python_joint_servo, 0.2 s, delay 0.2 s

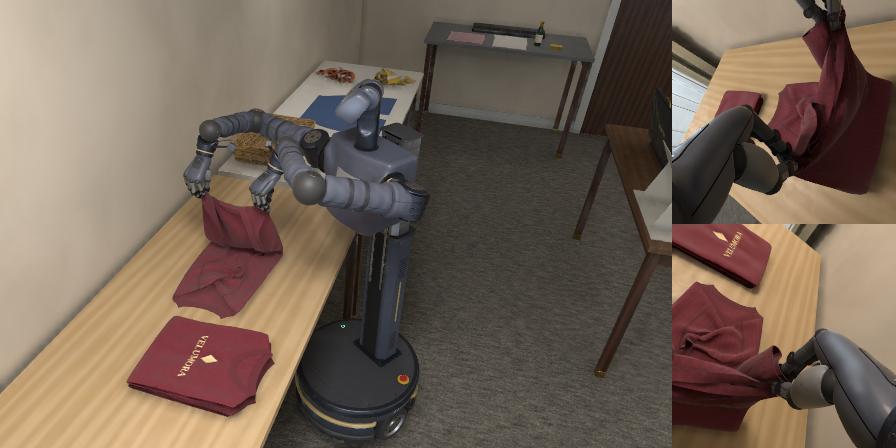R joints 66 85 -50 117 91 -75 9, 446 -372 268, -12 -5 -99, 92 37 -13, 0, tips 16 40 125, 22 51 126, 5 51 125, -12 47 122, -28 49 109. L joints 108 -16 -87 102 79 -95 110, 320 -193 268, -12 2 -99, -98 13 12, 0, tips 16 -35 123, 21 -48 125, 8 -47 125, -13 -47 121, -28 -49 110. Torso joints 701. Base. Camera 1151 1137 1254, -54 -62 -56, -77 64 4
right.servo_j([1.146, 1.489, -0.879, 2.034, 1.582, -1.316, 0.163])
right.gripper.move(0.000)
right.move_thumb(0.016, 0.040, 0.125)
right.move_index(0.022, 0.051, 0.126)
right.move_middle(0.005, 0.051, 0.125)
right.move_ring(-0.012, 0.047, 0.122)
right.move_little(-0.028, 0.049, 0.109)
left.servo_j([1.887, -0.271, -1.523, 1.778, 1.373, -1.652, 1.917])
left.gripper.move(0.000)
left.move_thumb(0.016, -0.035, 0.123)
left.move_index(0.021, -0.048, 0.125)
left.move_middle(0.008, -0.047, 0.125)
left.move_ring(-0.013, -0.047, 0.121)
left.move_little(-0.028, -0.049, 0.110)
torso.move(0.701)
base.move(0.000, 0.000, 0.000)

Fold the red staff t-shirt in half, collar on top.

right.servo_j([1.168, 1.321, -0.893, 1.951, 1.496, -1.402, 0.178])
right.move_thumb(0.019, 0.076, 0.105)
right.move_index(0.018, 0.029, 0.115)
right.move_middle(0.005, 0.042, 0.120)
right.move_ring(-0.012, 0.048, 0.122)
right.move_little(-0.028, 0.050, 0.109)
left.servo_j([1.861, -0.190, -1.565, 1.766, 1.383, -1.622, 1.890])
left.move_thumb(0.019, -0.065, 0.109)
left.move_index(0.018, -0.028, 0.115)
left.move_middle(0.005, -0.037, 0.120)
left.move_ring(-0.013, -0.047, 0.122)
left.move_little(-0.028, -0.049, 0.109)
